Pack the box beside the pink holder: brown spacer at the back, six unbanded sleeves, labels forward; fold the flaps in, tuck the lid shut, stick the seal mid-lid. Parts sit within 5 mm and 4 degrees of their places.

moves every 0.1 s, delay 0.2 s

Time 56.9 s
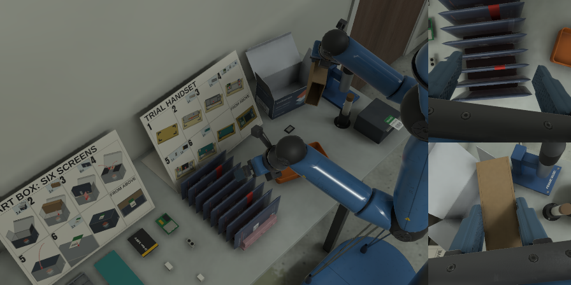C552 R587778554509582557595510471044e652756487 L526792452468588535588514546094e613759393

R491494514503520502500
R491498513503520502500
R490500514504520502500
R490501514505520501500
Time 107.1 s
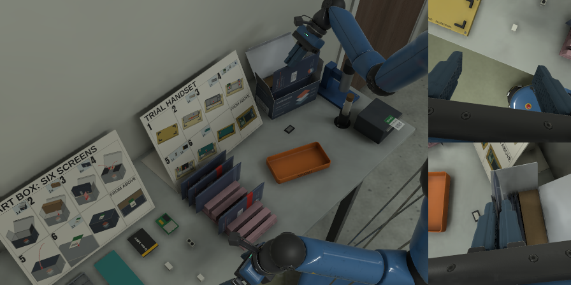C552 R562792559445577467449500586008e621751503 L511792374455588516556514581094e615759363

R498506499
R499509499
R500515500500500501500
R501523501499500501500
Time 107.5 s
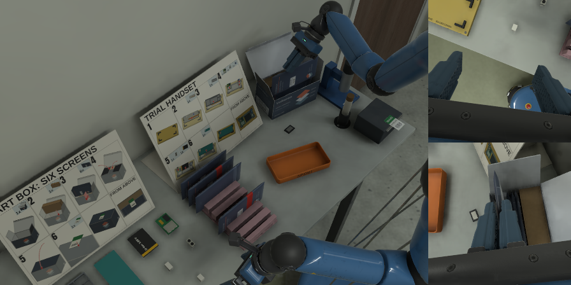C552 R561797559445577468449500586008e621751503 L511792374455588516556514581094e615759363

R502530501499500502500
R503533501499500502500
R503533501499500502500
R501526502
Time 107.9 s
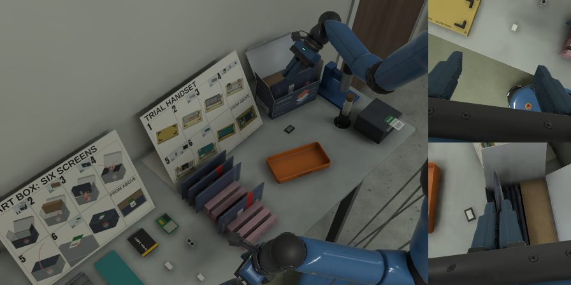C552 R562810559443575466449500586008e621750505 L511792374455588516556514581094e615759363

R499518503500500500505
R499509502
hold
hold
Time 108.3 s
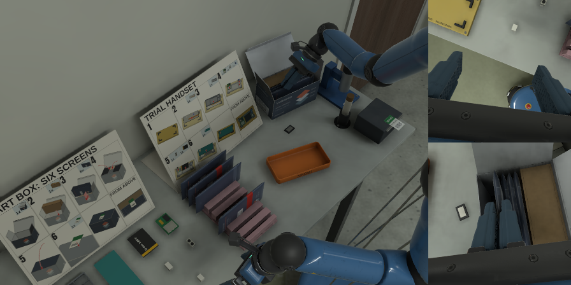C552 R562819560442574465449500586008e619748510 L511792374455588516556514581094e615759363

hold
hold
R500499500
R500493500
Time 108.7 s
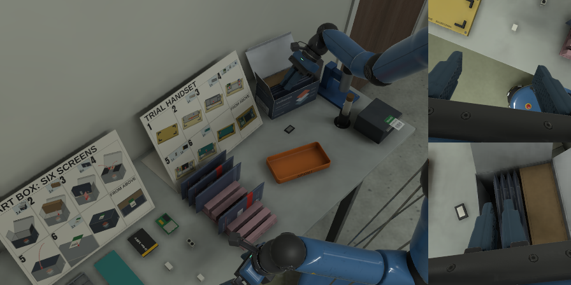C552 R562819560443574466449500586013e619748509 L511792374455588516556514581094e615759363

R500488500
R500491500
hold
hold
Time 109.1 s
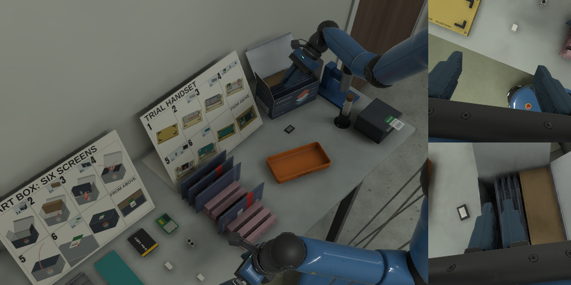C552 R562816560443574466449500586013e620749508 L511792374455588516556514581094e615759363

R500499500
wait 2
R494482490502500498500
R488464479503499497500
R484459471504499496500
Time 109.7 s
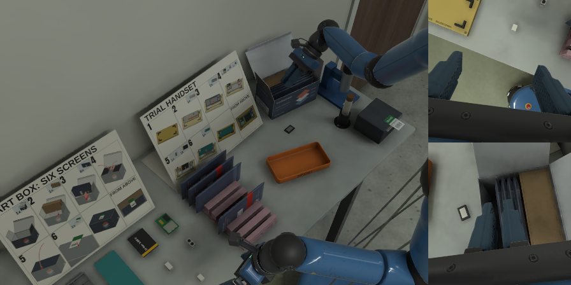C552 R562815560443575466449500586013e620750505 L511792374455588516556514581094e615759363

R481463468504499495514
R478474463505498494500
R475485460505498494500
R474495457505498493500
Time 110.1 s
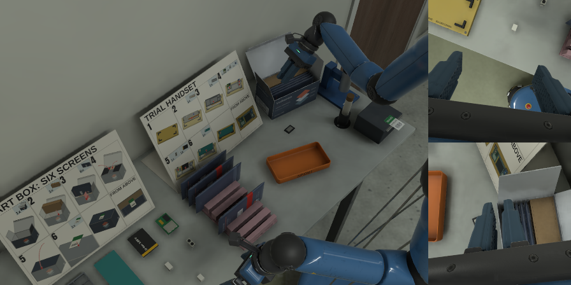C552 R554798548449581471448498585013e620755492 L511792374455588516556514581094e615759363

R473502456505497493500
R474506456506497493500
R474508457506497493500
R474508456505497493500
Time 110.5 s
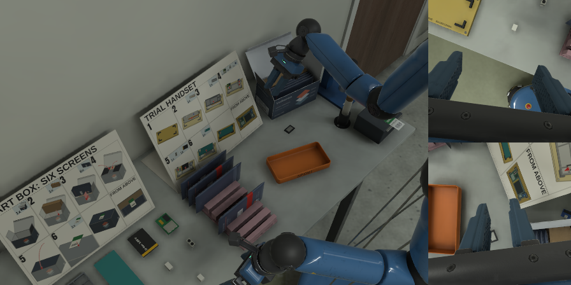C552 R543797529459588476444497583027e618758483 L511792374455588516556514581094e615759363

R474509456505498493500
R474509457506498493500
R475508457505497493500
R474507457505497493500
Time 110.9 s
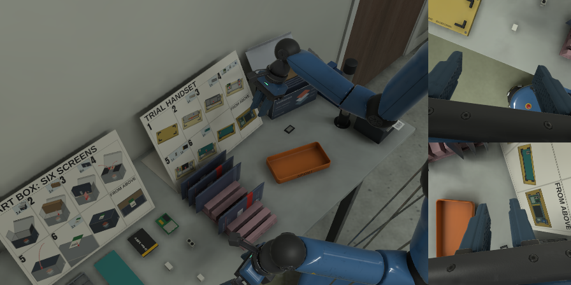C552 R531801510471594483441496580027e614758477 L511792374455588516556514581094e615759363

R474507457505497493500
R474508457505498493500
R474508457505498493500
R475507457505497492500
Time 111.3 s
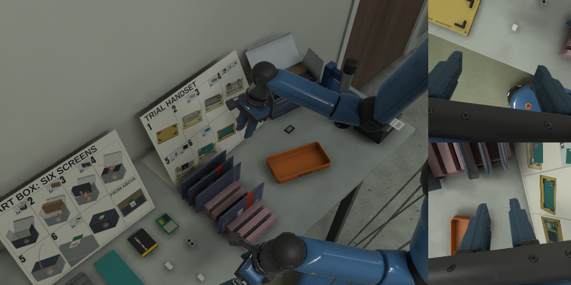C552 R519805491482598490437497578027e604755473 L511792374455588516556514581094e615759363

R475507457505497492500
R474507457505497493500
R476506460504497493500
R486503475
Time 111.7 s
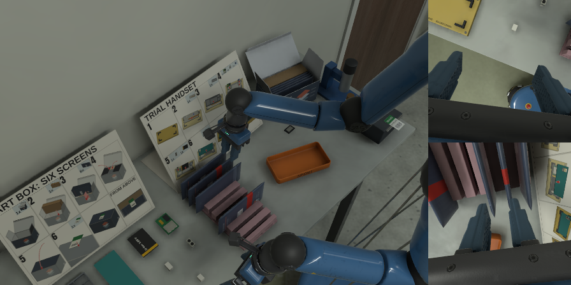C552 R508808472495600497434499575027e588748467 L511792374455588516556514581094e615759363

R496500492501500499500
hold
R501499501
R501502501499500500497
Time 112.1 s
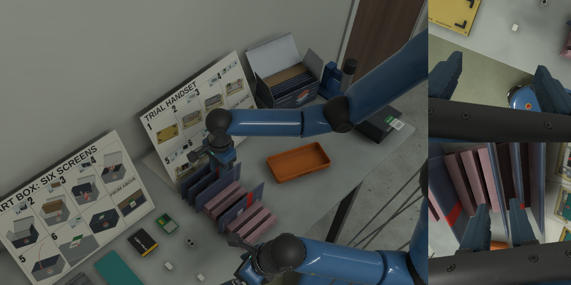C552 R503810463501600501432500574027e582744464 L510792374455588516556514581094e615759363

R500516501
R499530501
R500529501500500501500
R500520501500500501497
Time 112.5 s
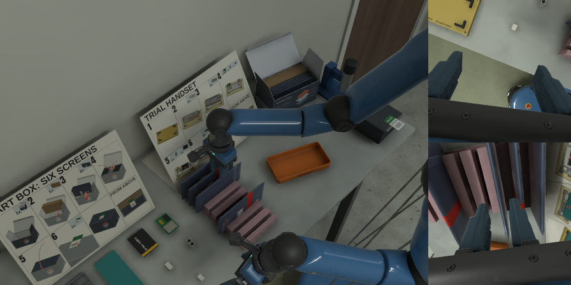C552 R503815464501600500432501574024e581743464 L511792374455588516556514581094e615759363

R501510500
R500502500500500501497
hold
R501500500500500500497
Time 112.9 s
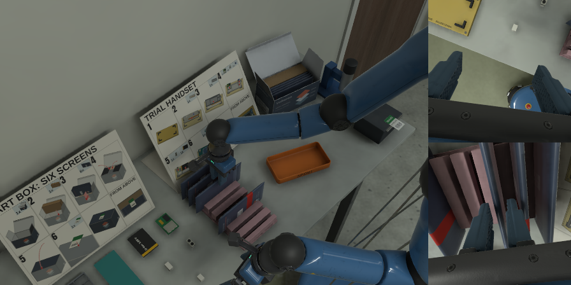C552 R503822464500600500432500574018e580743464 L511792374455588516556514581094e615759363

hold
R500500500500500500497
hold
R500500500500500500497
